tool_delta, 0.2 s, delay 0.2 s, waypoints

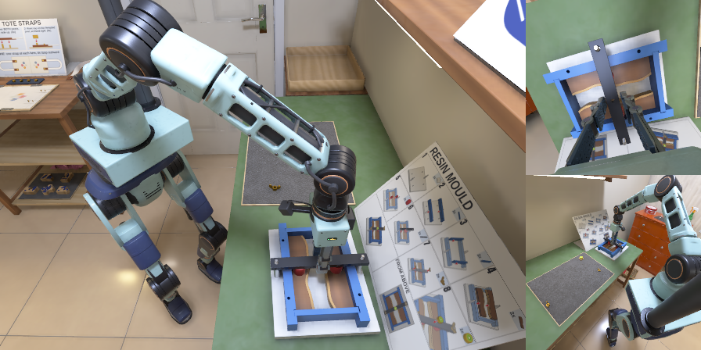R 109 613 346, 1 100 0, -4 0 100, 34. Base. Camera 709, -3 70 72, 100 4 0

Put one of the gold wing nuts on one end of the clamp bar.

R501500493501500501504 B500500500
